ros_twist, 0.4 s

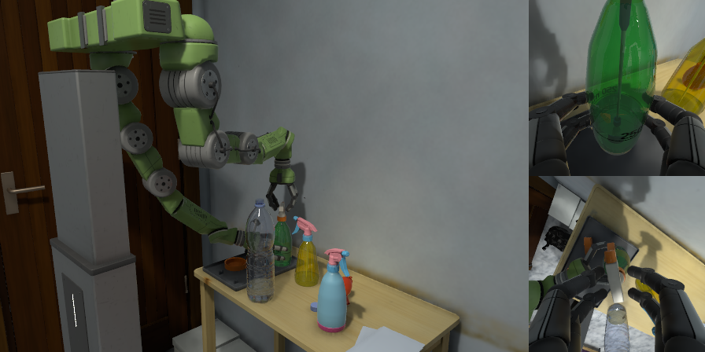R 583 -40 233, 1 0 -100, 49 -87 0, 31, tips 19 -24 147, 18 23 146, -18 24 147, -18 -23 147. L 578 -42 63, 72 -63 -29, -66 -75 2, 66, tips 18 43 146, 18 -40 141, -18 -40 140, -18 44 146. Base. Camera -505 -1035 681, 69 69 -22, 71 -71 -1

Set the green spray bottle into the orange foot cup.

right_twist: {linear: {x: -0.002, y: -0.001, z: 0.008}, angular: {x: 0.00, y: 0.00, z: 0.00}}
right_gripper: {position: 0.031}
right_thumb: {thumb_x: 0.000, thumb_y: 0.000, thumb_z: 0.000}
right_index: {index_x: 0.000, index_y: 0.000, index_z: 0.000}
right_middle: {middle_x: 0.000, middle_y: 0.000, middle_z: 0.000}
right_ring: {ring_x: 0.000, ring_y: 0.000, ring_z: 0.000}
left_twist: {linear: {x: 0.000, y: 0.000, z: 0.000}, angular: {x: 0.00, y: 0.00, z: 0.00}}
left_gripper: {position: 0.052}
left_thumb: {thumb_x: 0.000, thumb_y: 0.000, thumb_z: 0.000}
left_index: {index_x: 0.000, index_y: 0.000, index_z: 0.000}
left_middle: {middle_x: 0.000, middle_y: 0.000, middle_z: 0.000}
left_ring: {ring_x: 0.000, ring_y: 0.000, ring_z: 0.000}
cmd_vel: {linear: {x: 0.000, y: 0.000}, angular: {z: 0.000}}
